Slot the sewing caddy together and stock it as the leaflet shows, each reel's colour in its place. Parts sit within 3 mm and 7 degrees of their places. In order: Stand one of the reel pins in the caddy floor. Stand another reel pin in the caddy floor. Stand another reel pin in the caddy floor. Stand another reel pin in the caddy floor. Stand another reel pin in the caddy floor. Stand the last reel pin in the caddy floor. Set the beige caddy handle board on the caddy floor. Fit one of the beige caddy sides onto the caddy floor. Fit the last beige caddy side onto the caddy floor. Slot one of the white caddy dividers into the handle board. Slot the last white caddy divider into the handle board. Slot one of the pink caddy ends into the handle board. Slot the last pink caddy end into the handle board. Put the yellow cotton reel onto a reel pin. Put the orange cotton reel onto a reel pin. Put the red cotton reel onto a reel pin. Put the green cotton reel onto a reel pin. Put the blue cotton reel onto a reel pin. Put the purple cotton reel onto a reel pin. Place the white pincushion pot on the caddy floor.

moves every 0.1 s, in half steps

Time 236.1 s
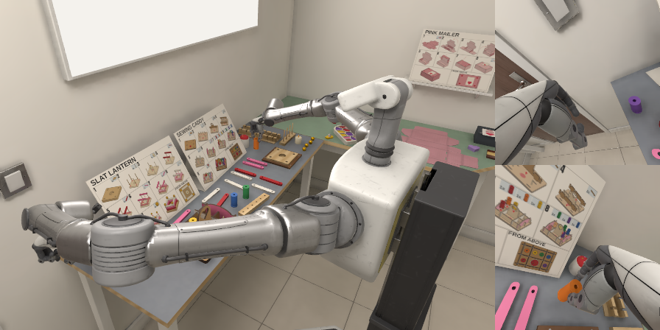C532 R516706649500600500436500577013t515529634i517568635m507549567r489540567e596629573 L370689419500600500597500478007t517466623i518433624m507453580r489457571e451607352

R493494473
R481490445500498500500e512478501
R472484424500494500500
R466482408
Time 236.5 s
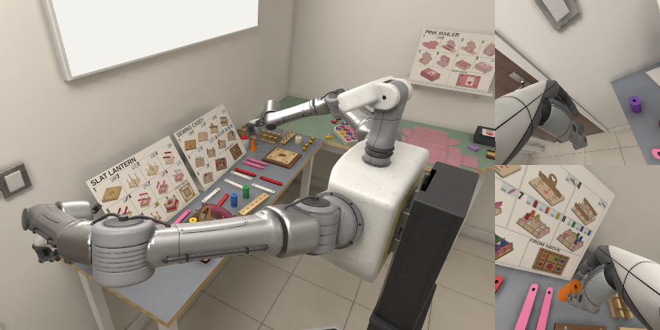C532 R511703637500600500434500575013t515529634i517568635m507549567r489540567e600625573 L370689419500600501597500478007t517466623i518433624m507453580r489457571e451608351

R464482401498494501500
R462484401498494501500
R462484403498494499500
R462486401498494499500e486490498
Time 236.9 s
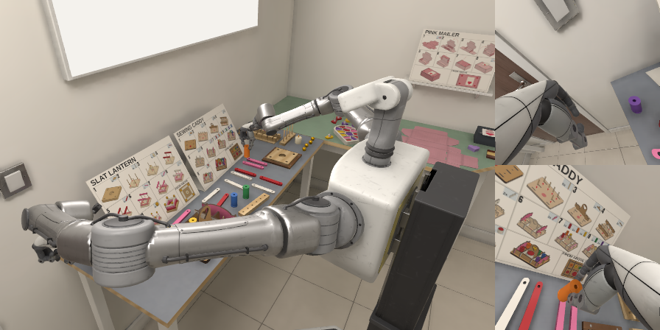C532 R504700619500600500432500573013t515529634i517568635m507549567r489540567e603622574 L370689419500600501597500478007t517466623i518433624m507453580r489457571e451608352

R462486401498494499500e482488497
R462484401498494499500e474496497
R462486401498494499500e470502496
R464486403498494499500e464498495
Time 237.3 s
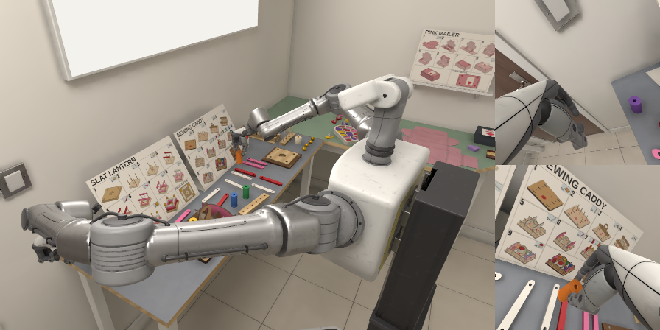C532 R494697595500600500428500570013t515529634i517568635m507549567r489540567e599620573 L370689418500600500597500478007t517466623i518433624m507453580r489457571e451607352

R464488401498494499500e462502494
R462482403500494500500e458500493
R462486403500494500500e455502492
R462488401498494499500e447502488
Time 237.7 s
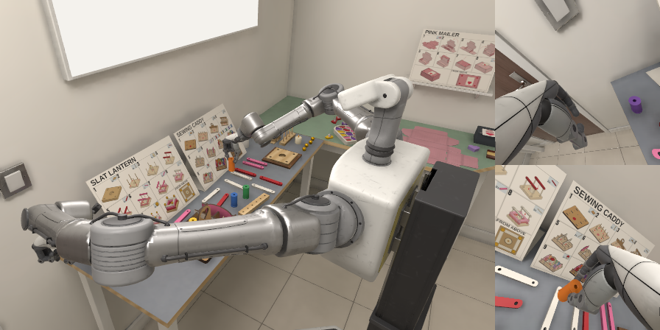C532 R485694573500600500425500566013t515529634i517568635m507549567r489540567e592620572 L370689418500600500597500478007t517466623i518433624m507453580r489457571e451607352

R462490401498494499500e442504485
R462488401498494499500e444502485
R462486403498494499500e437500479
R462490401500492500500e437504479
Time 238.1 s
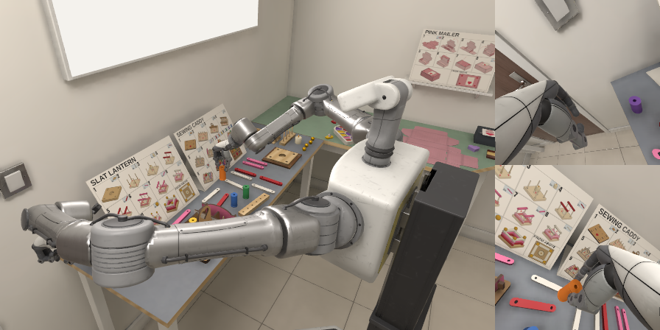C532 R476692552501600499422501563013t515529634i517568635m507549567r489540567e579620569 L370689418500600501597500478007t517466623i518433624m507453580r489457571e451607352

R464492403500494500500e436506475
R464490403498494501500e432504469
R464494401498494499500e431506465 Le496506507
R462490403500494500500e429506463
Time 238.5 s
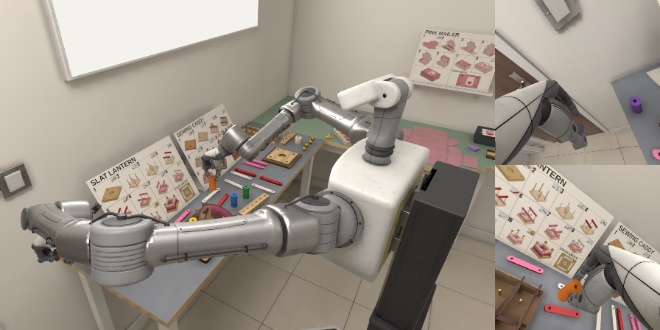C532 R467691530501600499420501559013t515529634i517568635m507549567r489540567e565620562 L370689418500600500597500478007t517466623i518433624m507453580r489457571e451607352

R464496401500494500500e430510459
R462492403499494502500e431504455
R464500403499494502500e431506449
R462498403499494502500
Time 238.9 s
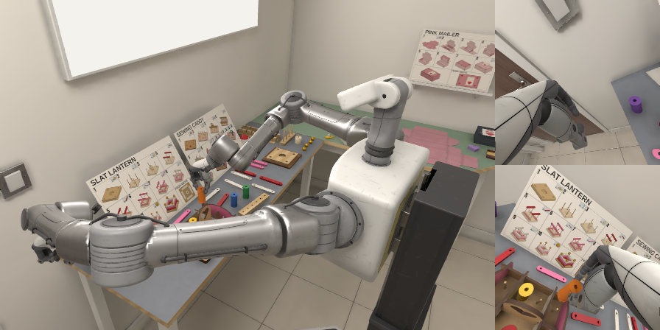C532 R459690512500600499417501556013t515529634i517568635m507549567r489540567e550621552 L370689418500600501597500478007t517466623i518433624m507453580r489457571e451607352

R464502403500494500500
R464508403500494500500
R465516406499494502500e439520432
R469524413498494501500e447522434
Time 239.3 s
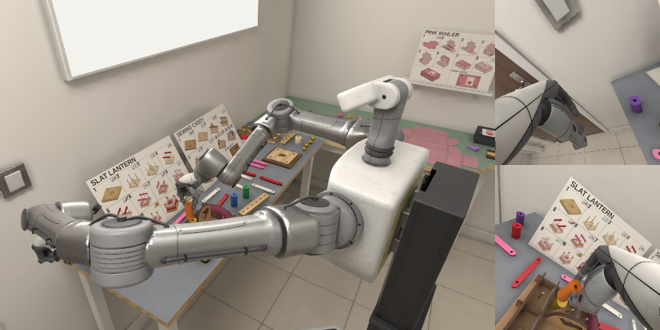C532 R450693491501600499415501553013t515529634i517568635m507549567r489540567e537625539 L370689418500600501597500478007t517466623i518433624m507453580r489457571e451607352

R477532438
R489534464499498502500
R499524487
hold
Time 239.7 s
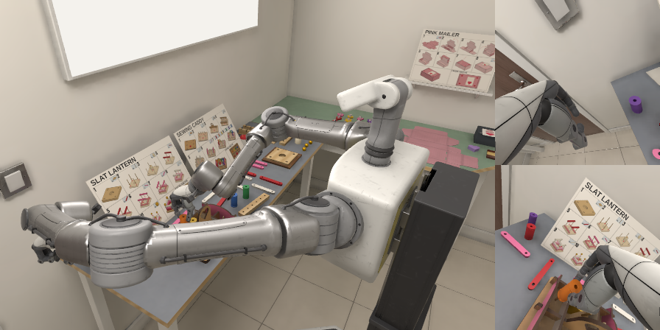C532 R446699481501600498414501551013t515529634i517568635m507549567r489540567e532630531 L370689418500600501597500478007t517466623i518433624m507453580r489457571e451607352

R504498501
hold
hold
R502498501
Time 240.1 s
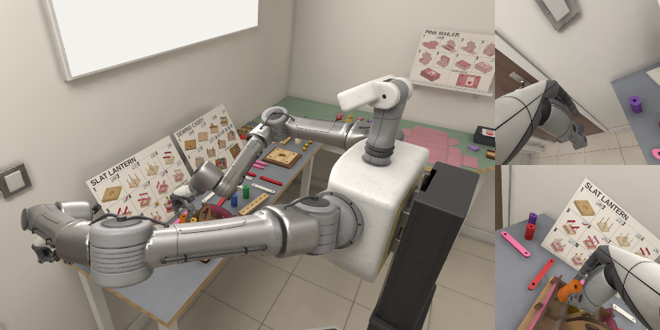C532 R446699481500600498414501551013t515529634i517568635m507549567r489540567e532630531 L370689418500600501597500478007t517466623i518433624m507453580r489457571e451607352

R502504501
R502514501500498500500
R502518501
R502516501
